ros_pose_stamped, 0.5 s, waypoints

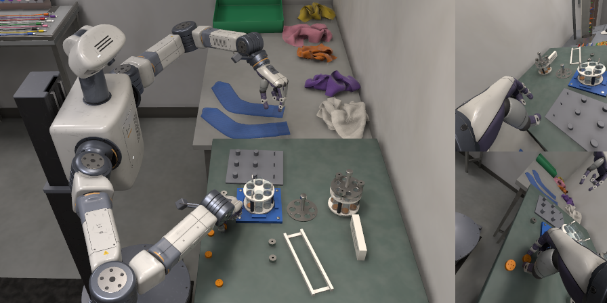R 404 -179 16, 1 3 -100, 17 99 3, 9, tips 15 28 125, 16 59 126, 6 44 71, -9 40 63, -21 39 56. L 559 187 182, 0 -31 -95, -82 54 -18, 23, tips 15 -21 124, 15 -74 126, 7 -43 74, -10 -40 66, -22 -39 59. Camera 495 -1081 1069, -6 76 -65, 100 4 -4
right_pose: {position: {x: 0.4041, y: -0.1792, z: 0.0159}, orientation: {x: 0.084, y: 0.996, z: 0.016, w: 0.003}}
right_gripper: {position: 0.0086}
right_thumb: {thumb_x: 0.0150, thumb_y: 0.0278, thumb_z: 0.1249}
right_index: {index_x: 0.0158, index_y: 0.0591, index_z: 0.1262}
right_middle: {middle_x: 0.0063, middle_y: 0.0439, middle_z: 0.0713}
right_ring: {ring_x: -0.0095, ring_y: 0.0401, ring_z: 0.0625}
right_little: {little_x: -0.0210, little_y: 0.0391, little_z: 0.0564}
left_pose: {position: {x: 0.5589, y: 0.1870, z: 0.1825}, orientation: {x: 0.459, y: -0.875, z: 0.138, w: 0.073}}
left_gripper: {position: 0.0227}
left_thumb: {thumb_x: 0.0151, thumb_y: -0.0207, thumb_z: 0.1242}
left_index: {index_x: 0.0154, index_y: -0.0735, index_z: 0.1258}
left_middle: {middle_x: 0.0065, middle_y: -0.0433, middle_z: 0.0739}
left_ring: {ring_x: -0.0095, ring_y: -0.0399, ring_z: 0.0663}
left_little: {little_x: -0.0216, little_y: -0.0388, little_z: 0.0595}

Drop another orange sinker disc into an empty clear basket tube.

right_pose: {position: {x: 0.4081, y: -0.1750, z: 0.0447}, orientation: {x: 0.084, y: 0.996, z: 0.017, w: 0.002}}
right_gripper: {position: 0.0000}
right_thumb: {thumb_x: 0.0159, thumb_y: 0.0353, thumb_z: 0.1237}
right_index: {index_x: 0.0166, index_y: 0.0532, index_z: 0.1248}
right_middle: {middle_x: 0.0063, middle_y: 0.0439, middle_z: 0.0683}
right_ring: {ring_x: -0.0105, ring_y: 0.0411, ring_z: 0.0605}
right_little: {little_x: -0.0210, little_y: 0.0401, little_z: 0.0554}
left_pose: {position: {x: 0.5592, y: 0.1869, z: 0.1823}, orientation: {x: 0.459, y: -0.875, z: 0.138, w: 0.073}}
left_gripper: {position: 0.0229}
left_thumb: {thumb_x: 0.0151, thumb_y: -0.0208, thumb_z: 0.1242}
left_index: {index_x: 0.0154, index_y: -0.0733, index_z: 0.1257}
left_middle: {middle_x: 0.0057, middle_y: -0.0441, middle_z: 0.0735}
left_little: {little_x: -0.0214, little_y: -0.0388, little_z: 0.0596}
